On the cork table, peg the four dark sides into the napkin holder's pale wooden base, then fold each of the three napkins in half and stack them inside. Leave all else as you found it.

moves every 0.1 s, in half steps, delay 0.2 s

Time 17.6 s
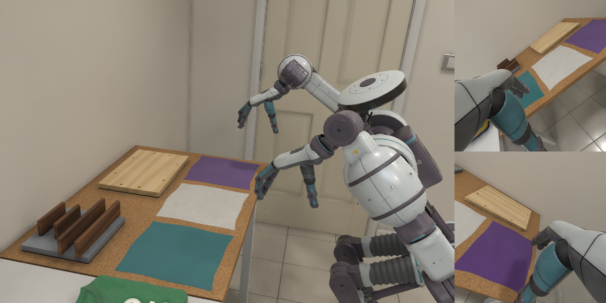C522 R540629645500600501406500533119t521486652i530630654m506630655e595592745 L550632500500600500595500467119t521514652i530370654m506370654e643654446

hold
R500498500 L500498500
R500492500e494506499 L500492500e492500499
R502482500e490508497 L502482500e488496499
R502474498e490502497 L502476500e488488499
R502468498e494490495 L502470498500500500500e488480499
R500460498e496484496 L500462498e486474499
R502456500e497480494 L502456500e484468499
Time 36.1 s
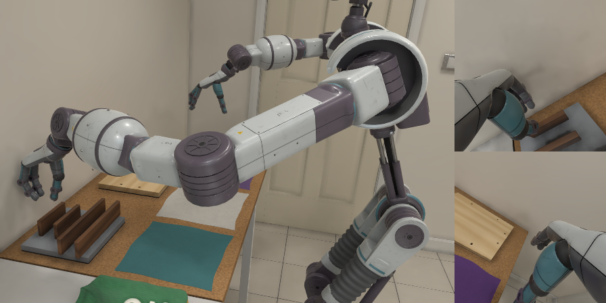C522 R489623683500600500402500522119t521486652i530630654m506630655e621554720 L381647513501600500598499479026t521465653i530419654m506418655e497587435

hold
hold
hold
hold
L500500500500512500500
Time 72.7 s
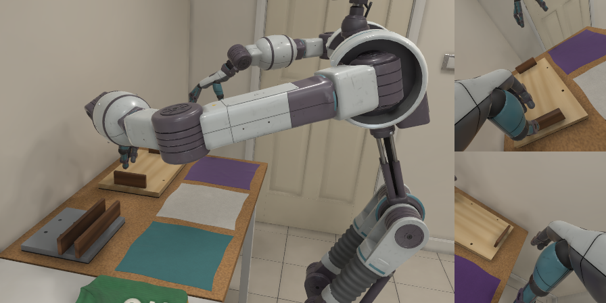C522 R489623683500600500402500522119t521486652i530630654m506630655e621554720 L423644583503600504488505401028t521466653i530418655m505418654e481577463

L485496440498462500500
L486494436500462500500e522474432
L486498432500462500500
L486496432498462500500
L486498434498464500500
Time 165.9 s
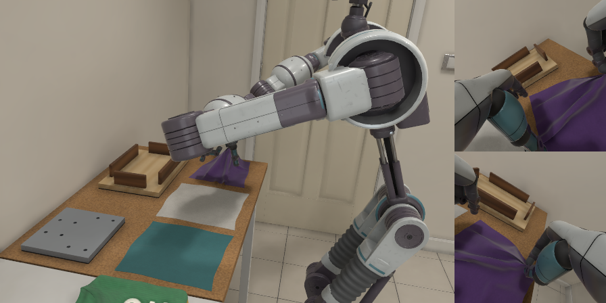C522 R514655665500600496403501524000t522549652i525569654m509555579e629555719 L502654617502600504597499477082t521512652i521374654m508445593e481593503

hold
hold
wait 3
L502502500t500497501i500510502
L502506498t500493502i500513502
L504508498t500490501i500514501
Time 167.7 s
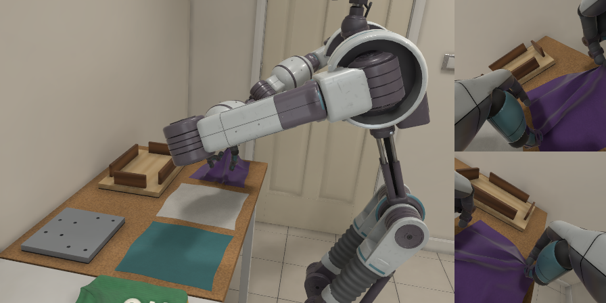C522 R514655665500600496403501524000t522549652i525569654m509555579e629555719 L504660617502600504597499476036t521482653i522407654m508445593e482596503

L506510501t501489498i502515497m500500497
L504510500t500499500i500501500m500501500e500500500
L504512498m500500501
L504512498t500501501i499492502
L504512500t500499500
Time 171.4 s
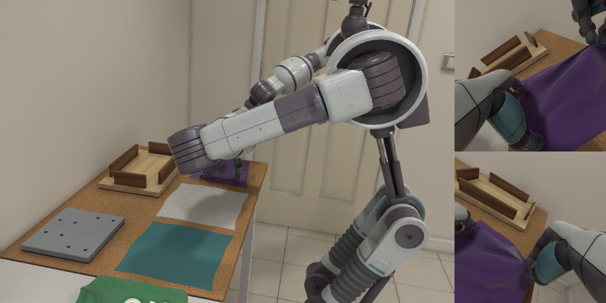C522 R514655665500600496403501524000t522549652i525569654m509555579e629555719 L508672617502600504597499475059t522492653i521380653m509445593e485602503

Lt502471497i503533500m500500496
Lt501483497i502524498m500500496
Lt500493499m500500496
R500500500 Lt499499501i500509499m500500496
Lt499502502i500504500m500500496
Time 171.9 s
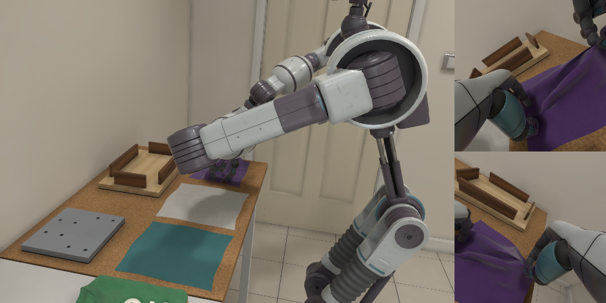C522 R514655665500600496403501524000t522549652i525569654m509555579e629555719 L507672617501600505597501475014t523462650i523409654m509446587e485602503

Lt499503501i499503500m500500496
Li500503500
Lt500502501i500503500m500499499
Lt500502501i500502500m500500502
Lm500500504
Lt500502500i500501500m500500505
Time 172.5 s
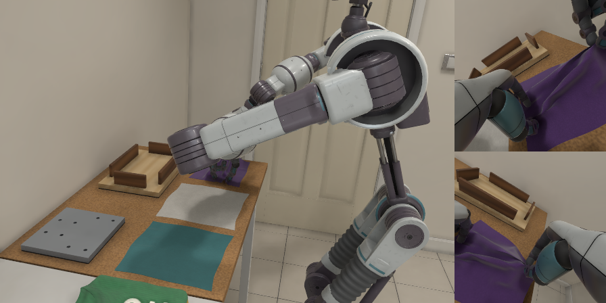C522 R514655665500600496403501524000t522549652i525569654m509555579e629555719 L507672617501600505597501475018t522465652i522409654m509445582e485602503

Lt500501500i500502500m500500504
L502500496t500492499i501510499
L502490496t502480495i503522496m500500499
L502476498t503470490i505532491m500500496
L502466500500500500500t503473490i505526491e494482503
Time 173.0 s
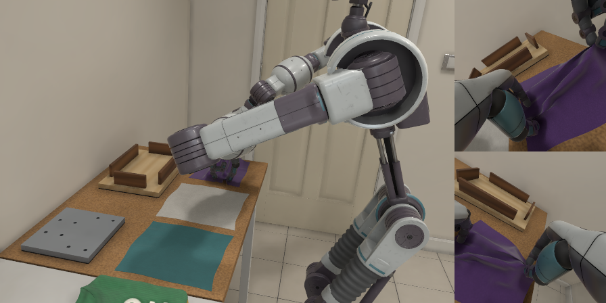C522 R514655665500600496403501524000t522549652i525569654m509555579e629555719 L507671617501600504597500475012t522462652i522414654m509446587e485602503

L510470497t502482493i503517494m500500496e493484505
L521478492500498500500m500500496
L531488489t501481492i502519493
L537494487498498500500t501479492i503521492m500499497
L539500485498498500500t502479491e507512511
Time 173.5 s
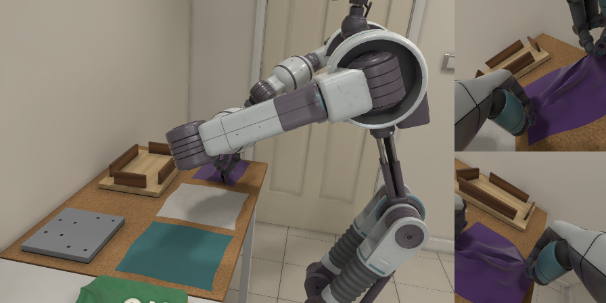C522 R514655665500600496403501524000t522549652i525569654m509555579e629555719 L511664616501600505597500476000t523448649i525428652m509445581e484600503

L539502485500496500500t502479491i504522491e507512511
L537506489t502480492i504521492e509514509
L531512491t501483494i503518494e509516509
L521516494t501485495i503516495
L509520495498498500500t501487495i502514495
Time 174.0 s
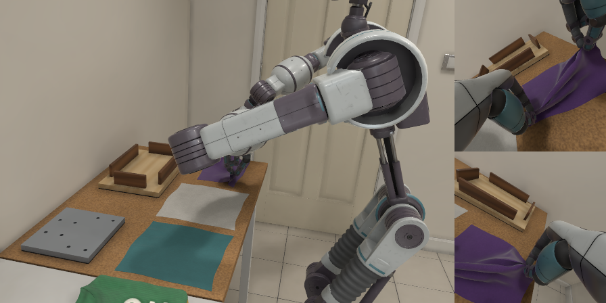C522 R514655665499600496403501524000t522549652i525569654m509555579e629555719 L520665612501600505598500478000t523447650i525428653m509444579e486604505

L502516498t500491497i501510497
L500508500t499495499i500506498
Lt499498500i500503499
Lt499500500i500501500
Lt499502501i500499501m500500501
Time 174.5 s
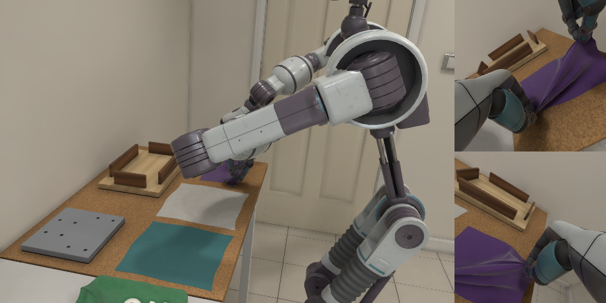C522 R514655665500600496403501524000t522549652i525569654m509555579e629555719 L522668612501600504598500479000t523448651i524428653m509444579e487606506

Lt499503501i500498501m500500503
Lm500501505
Lt500509501m500501512
hold
hold
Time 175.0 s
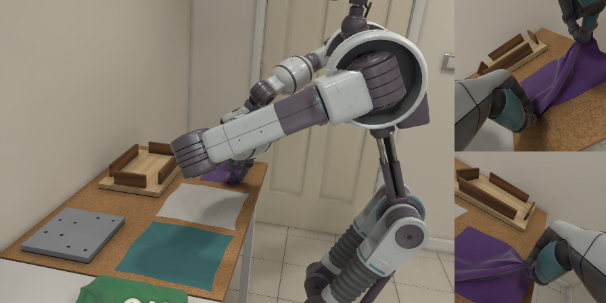C522 R514655665500600496403501524000t522549652i525569654m509555579e629555719 L522668612501600504598500479000t522450652i524426654m509445583e487606506

L492484501508500499500m500500503
L482470502512500497500t500501500
L459470508510500495500e487474467
L438484519507500495500e484470472
L419492527503500494500e486470479
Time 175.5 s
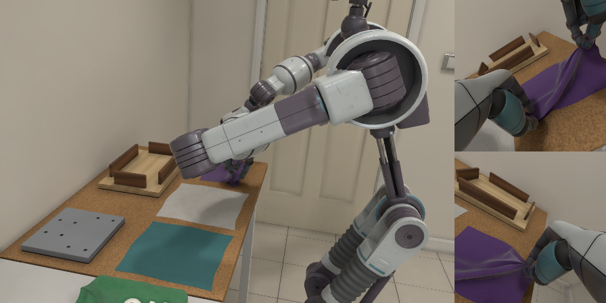C522 R514655665499600496403500524000t522549652i525569654m509555579e629555719 L520664612502600509598500479002t522458653i524426654m509446592e486603501

L415500528501500492500e487478485
L411500530501500492500e489478489
L417506527501500494500e493484493
L440522519500500496500e500496498
L469544509e506514499
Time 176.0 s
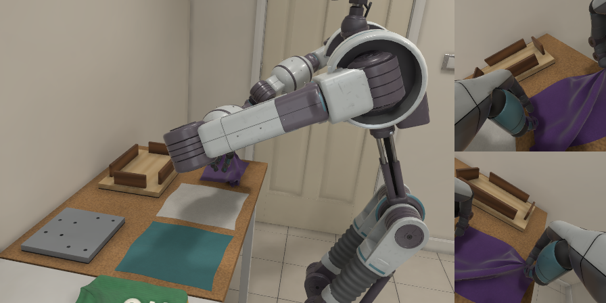C522 R514655665500600496403501524000t522549652i525569654m509555579e629555719 L499663619509599510598494479002t522458653i524426654m509446593e483597498

L490546503
L496534502
L488518505
L475512508
L463508513i499497501e497492506
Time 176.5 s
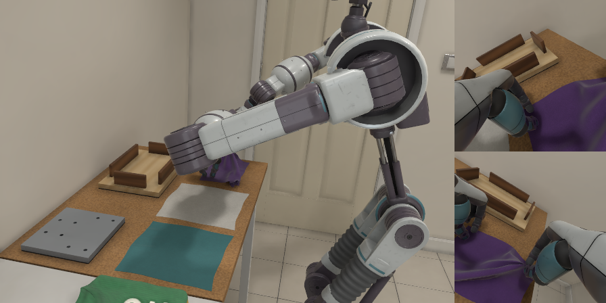C522 R514655665499600496403501524000t522549652i525569654m509555579e629555719 L492671621510599510597492479001t522458653i524427654m509446593e484600498

L452506516i499493502e495488508
L448506517i498491503e495490510
L452504516i498490503e495492508
L463488511500500502500i498488504
L477472506502500504500i498487504
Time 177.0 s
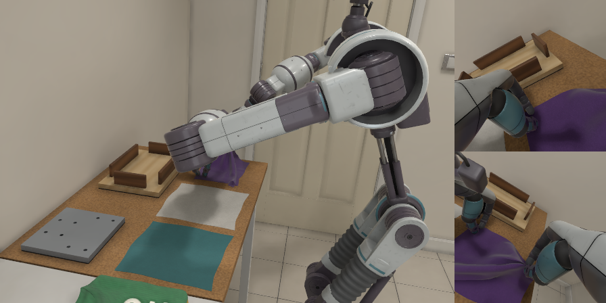C522 R514655665500600496403501524000t522549652i525569654m509555579e629555719 L482672625510599510597492478000t521460653i525433653m509446593e483597500

L494458503501500506500i499494501
L504452500501500506500i501503499
L506466499i501505498e494482501
hold
hold
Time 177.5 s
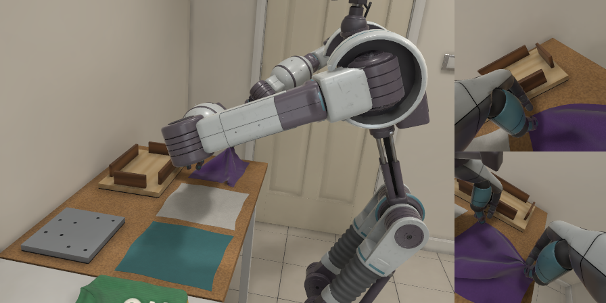C522 R514655665499600496403501524000t522549652i525569654m509555579e629555719 L478663626506599511598496478004t522459653i524422656m509446593e481593500

Li500501500
hold
hold
R492512501494498501500 L510514499498500496500
R482524502488498503500 L516530499499500494500
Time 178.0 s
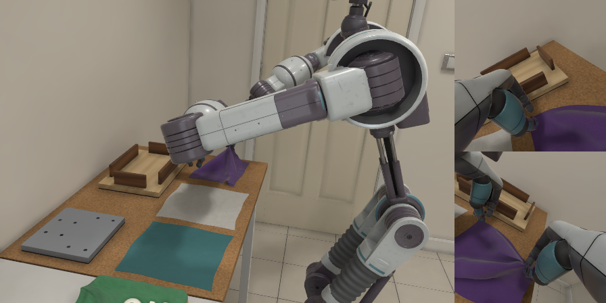C522 R514655665500600496403501524000t522549652i525569654m509555579e629555719 L478663626506599511598496478002t522459653i524426655m509446593e481593500

R478532502486498503500 L514540499
R478528502486496505500 L504538500500500498500e506516501
R488518501 L500530500
R496506502496500502500 L496522500
L484510505
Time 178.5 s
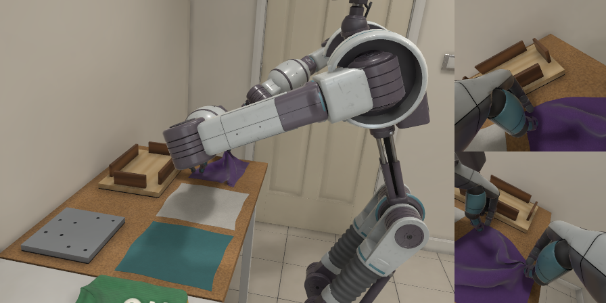C522 R509661665497599486402501521000t522549652i525569654m509555579e627558720 L481671626510599510597493478002t522459653i524426655m509446593e483597501

L471508509
L467502511i499495502
L469492509i499491503e493486505
L486470505500500502500i499491503e490476503
L506450499500500504500i499493501e490474499
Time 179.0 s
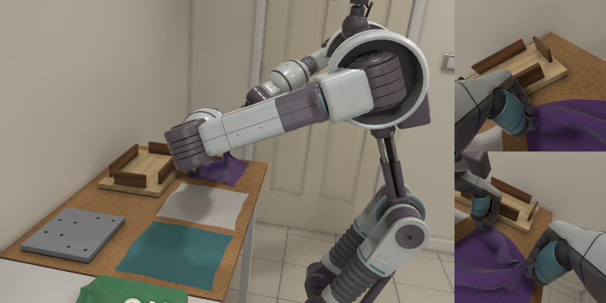C522 R510661665497599485402500522000t522549652i525569654m509555579e627558720 L476671627510599510597493478000t522459653i525430654m509446593e482597502

L537450493499500506500i500500499e494482499
L564470486497500506500i500503499e498494502
L580486483495500506500e501504508
L582492483495500506500e505508514
L576496485496500504500e505510516
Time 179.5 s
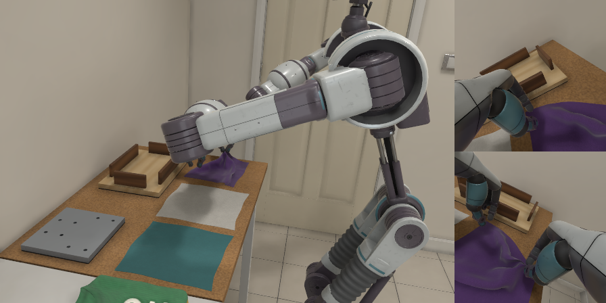C522 R509661665497599485402500521000t522549652i525569654m509555579e627558720 L483662625506599510598497479003t522459653i524424655m509446593e481593502

L561498487496500504500e505510516
L537500491
hold
hold
hold
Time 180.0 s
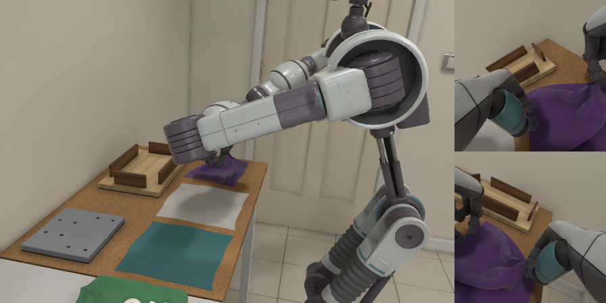C522 R509661665497599485402500521000t522549652i525569654m509555579e627558720 L498661622502600508598500479002t522459653i524426655m509446593e482595504

hold
hold
hold
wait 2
R504506498 L525500494
R509510495 L551502487498500498500e506512505
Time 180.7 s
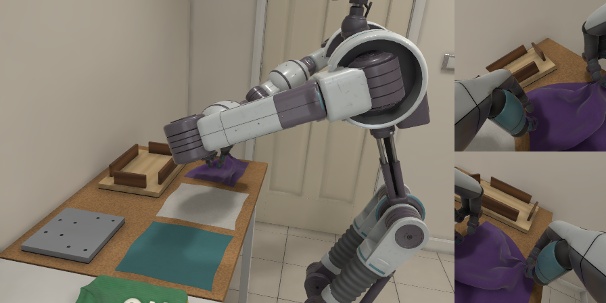C522 R509661665497599485402500521000t522549652i525569654m509555579e627558720 L498661622502600507598499479002t522459653i524426655m509446593e482595504

R510510495 L572504480e507516509
R508508497 L578504477498500498500e509520511
L580510477498500496500e513528511
R502502498 L572516478e515528511
L545530486e513526507
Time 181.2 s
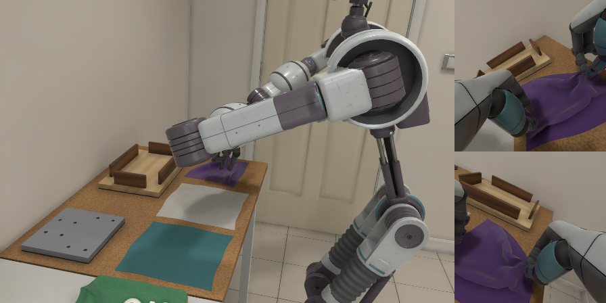C522 R511663664497599485402500522000t522549652i525569654m509555579e627558719 L513662618504600507598498479002t522459653i524426655m509446593e484600506

L523546494e514526501
L506544499e510520499
R498500500 L504530500
L512518497
L525508494
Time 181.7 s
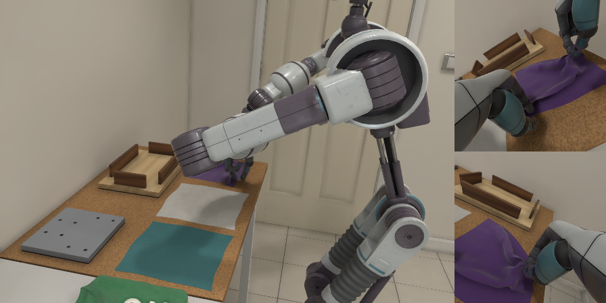C522 R511663664497599485402500522000t522549652i525569654m509555579e627558719 L522671616505600506598497479002t522459653i524426655m509446593e487606507

L537508491
L545510488e509516511
L549510488i501508498
L549506488i502510498
L531484493i502512497
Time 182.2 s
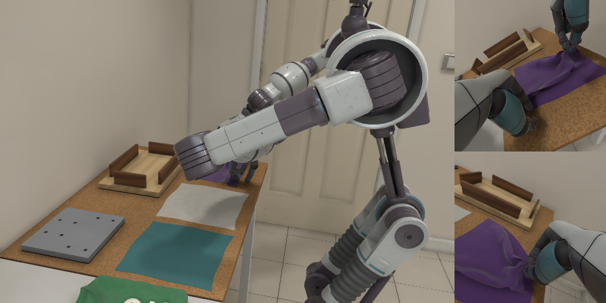C522 R511663664497599485402500521000t522549652i525569654m509555579e627558720 L529671614503600507598498479006t522459653i523418656m509446593e489609509

L506460499498502500500i502510498e491484509
L473450508i500501500e482464502
L451462512500500500500i499497501e481462492
L430478516i499496501e480466482
L418490519500500500500e482470478
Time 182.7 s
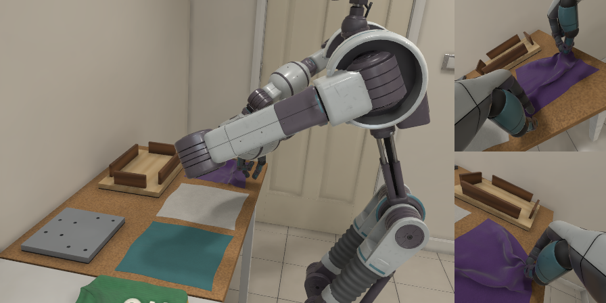C522 R511663664497599485402500522000t522549652i525569654m509555579e627558719 L530664614503600506598498478001t522459653i525429654m509446593e487605510

L412494520e484470478
L414494520502500502500e486470481
L424498517e489478483
L438496515e491482487
L465498509
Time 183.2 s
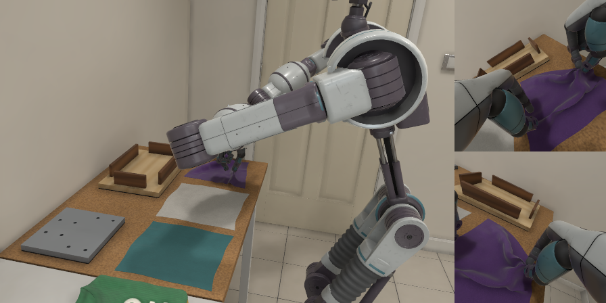C522 R511663664497599485402500522000t522549652i525569654m509555579e627558719 L509661619503600506598499478002t522459653i524426655m509446593e483598505

L486500503
hold
hold
L502502500500502500500t500502500i500498500
L500506500500504500500t499505500i499494500
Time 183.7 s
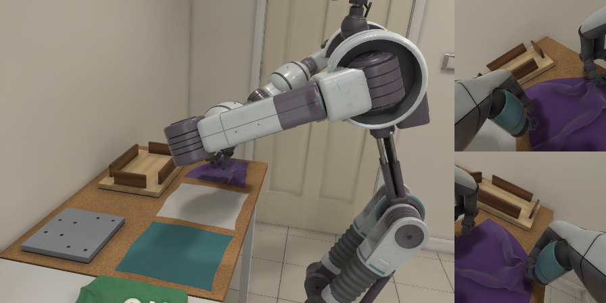C522 R511663664497599485402500521000t522549652i525569654m509555579e627558719 L502661620503600507598499478002t522459653i524426655m509446593e483596504

L498508498500504500500t500508500i499491500
L498508498500504500500t500510500i499489500
L500508498500506500500t500511500i498489500
L500508498500506500500t500512500i498489500
L498508498500504500500t500512500i499489500
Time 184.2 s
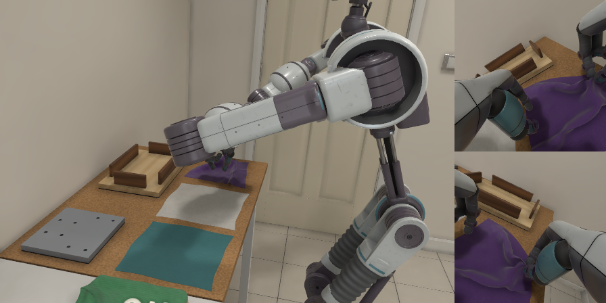C522 R511663664497599485402500521000t522549652i525569654m509555579e627558719 L502663620503600507597499475016t521468653i523416655m509446593e483596503

L498508498500504500500t500509500
L500512498
L500514500
L500516500i500499500
L500516500
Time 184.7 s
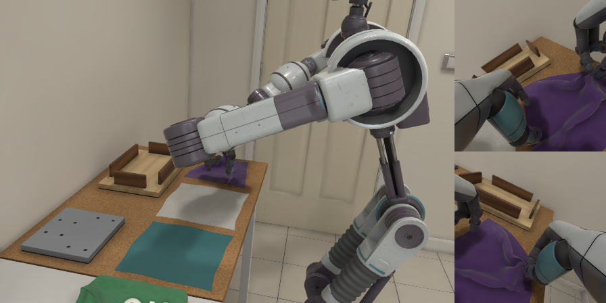C522 R511663664497599485402500522000t522549652i525569654m509555579e627558720 L502665619503600506596499472036t521481653i522403655m509446593e483597502

L500516500e502502502
L500514500
L500514500
L502518500
L502516500
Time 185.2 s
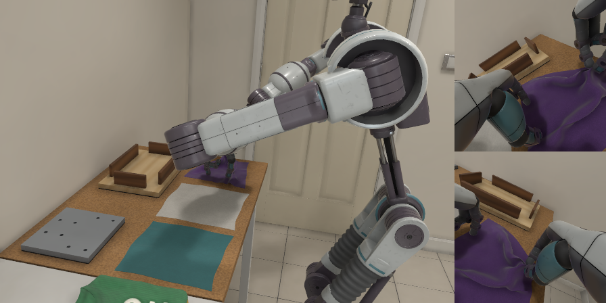C522 R511663664497599485402500522000t522549652i525569654m509555579e627558719 L502669620503600506596499472037t521482653i522402655m509446593e484599502

L500512500
L500508500
hold
hold
hold
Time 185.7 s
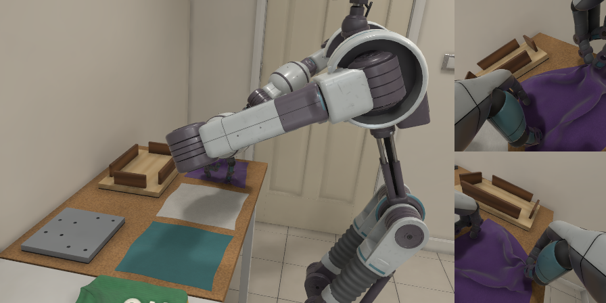C522 R511663664497599485402500522000t522549652i525569654m509555579e627558719 L502671620502600507596500472037t521482653i521403655m509446593e484600502

Lt500496500i500503500
Lt500495500i500505500
Lt500495500
Lt501500500i500501500
Lt501488498i502514498m500500498
Lt502476495i504526495m500501496
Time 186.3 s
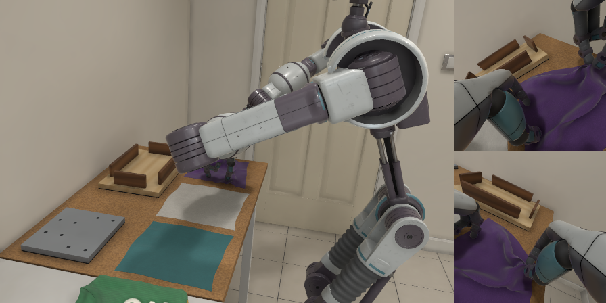C522 R511663664497599485402500521000t522549652i525569654m509555579e627558719 L502671620502600507596500472032t521478653i521404655m509446593e484600502

Lt502468492i505535492
Lt502477494m500500496
Lt500492499i501507499m500500496
Lt499502502i499497502m500500496
Lt499505503i499495503m500500496
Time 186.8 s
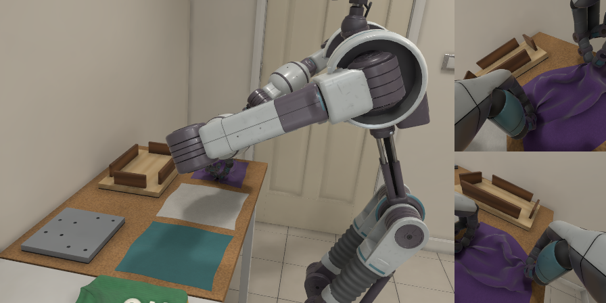C522 R511663664497599485402500522000t522549652i525569654m509555579e627558719 L502672620503600506596499472000t523451648i526433649m509446588e484600502

Lt499506503i499494503m500500496
Lt499505502i499495502m500500496
Li499496502m500499498
Lt500504501i499496502m500499500
Li499495502m500499503
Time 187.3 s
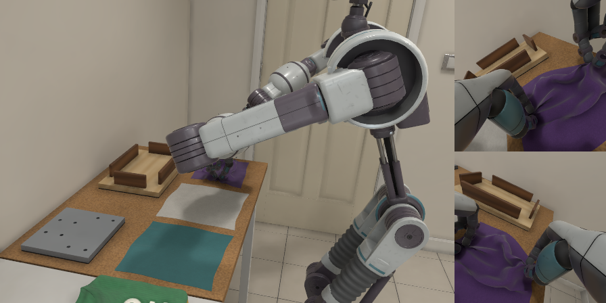C522 R511663664497599485402500522000t522549652i525569654m509555579e627558719 L502672620503600506596499472000t522456651i525428652m509446581e484600502

L498504500t500503501m500500504
Lt500502501i499494502
Lt500505501i499491502m500500503
L498504500t500510501i498487502m500499505
Lt500512501i498485502m499499505
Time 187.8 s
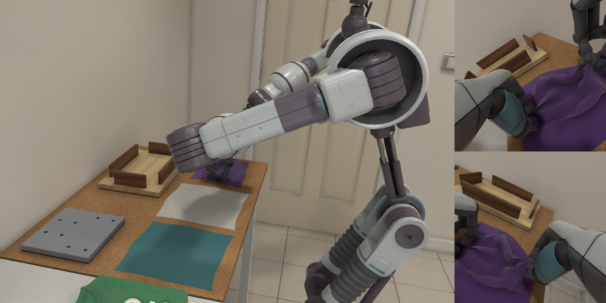C522 R511663664497599485402500522000t522549652i525569654m509555579e627558719 L502672620503600507596499472002t522459652i524428653m509446585e484600502

Lt500510501i498485502m499499504
Li498485501m500500503
Lt500502500i498486501
Li498487501m500501502
Li498489502
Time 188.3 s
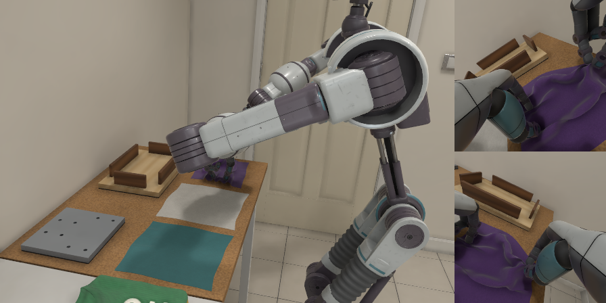C522 R511663664497599485402500522000t522549652i525569654m509555579e627558719 L503672620503600507596499472020t522472654i523417654m509445591e484600502

Lt500499500i498489502
hold
Li498490501
Li498490501
hold
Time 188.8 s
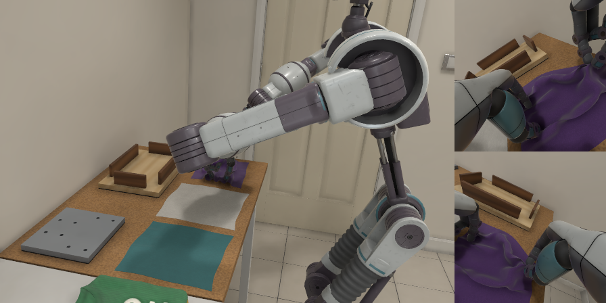C522 R511663664497599485402500522000t522549652i525569654m509555579e627558719 L503671620503600507596500471021t522471653i522413655m508446593e484600502

hold
Lt500497500i500498501
Li500501500
L496506500t501484496i502515497m500500497
Lt502472492i504526492m500501496
Lt502474492i504527492
Lt501486496i502513496m500500496
Lt500496500i500504500m500500496
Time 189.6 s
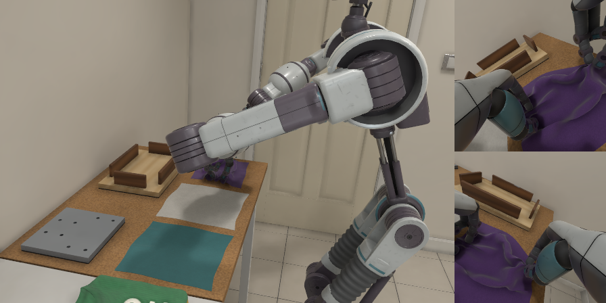C522 R511663664497599485402500521000t522549652i525569654m509555579e627558719 L502672620503600506596499472000t523451649i525431650m508446590e484600502

Lt500500501i500499501m500500496
Lt499503502i499498502m500500496
Lt499504502i499497502m500500496
Lt499504502i499496502m500500496
Lm500499498
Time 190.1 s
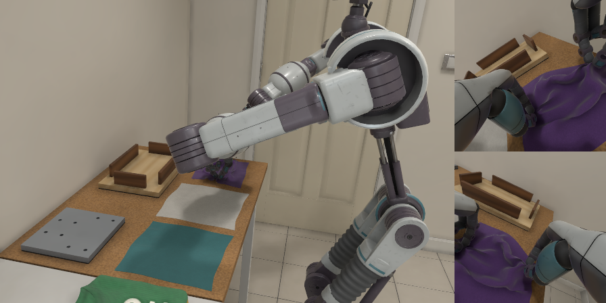C522 R511663664497599485402500522000t522549652i525569654m509555579e627558719 L502672620503600506596499472000t522452651i525430652m509446584e484600502

Lm500499501
Lt500502501m500500502
Lt500504501i499495501m500499504
Lt500508501i499492502m500500505
Lt500509501i499492502
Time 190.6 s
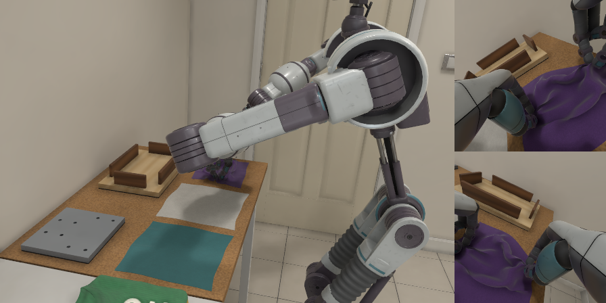C522 R511663664497599485402500522000t522549652i525569654m509555579e627558719 L502672620503600506596499472000t522454652i524429653m509446583e484600502

Lt500508501i499492502
Lt499506501i498491502m500500503
Li498490502
Li498489502m500500503
Lt500502500i498489502m500500503
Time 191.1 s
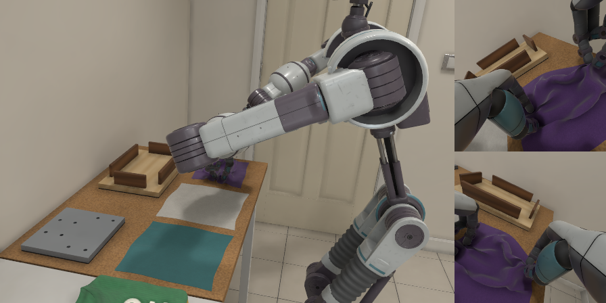C522 R511663664497599485402500522000t522549652i525569654m509555579e627558719 L503672620503600507596499472008t521464653i524425654m509446589e484600502

hold
Lt500499500i498490502m500500502
Li498489502
Lt500498500m500500501
hold
Li498489502
Lt500496500i499498501
Lt500494500i500503501
Lt500494500i500504500
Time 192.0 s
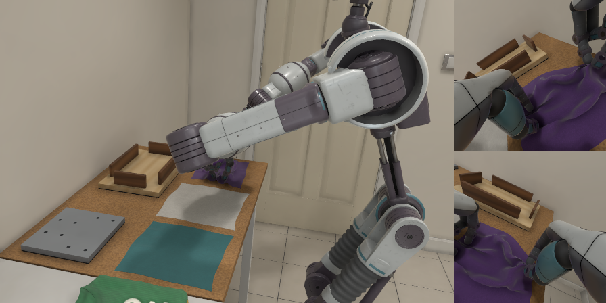C522 R511663664497599485402500521000t522549652i525569654m509555579e627558719 L503671620503600507596499471009t521463653i523422655m509446593e484600502

Lt500494500i501505500
L500506498t500495500i501506500
Lt500495500
Lt500495500i501507500
Lt500495500i501508499
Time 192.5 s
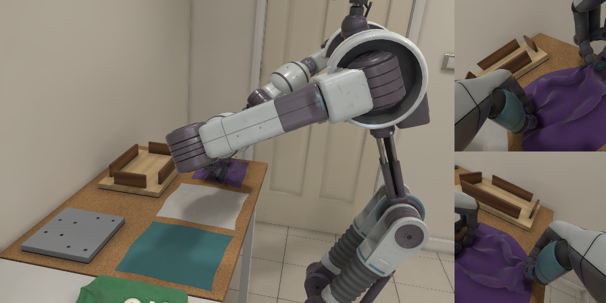C522 R511663664497599485402500521000t522549652i525569654m509555579e627558719 L502671620502600507596500472000t521454654i524427656m509446593e484600501

Lt500495499i501509498
Lt500495500i501510498
Lt500497499i501507498
Lt500493498i501511497m500500498
Lt501490496i502514496m500501496
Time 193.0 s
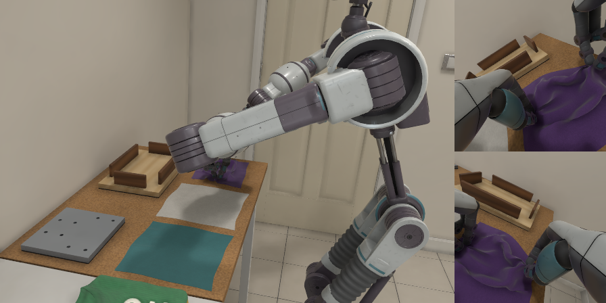C522 R511663664497599485402500521000t522549652i525569654m509555579e627558719 L502671620502600507596500472000t521450654i524430656m509446593e484600501

hold
Lm500500496
Lm500500496
Lm500500496
Lm500500496
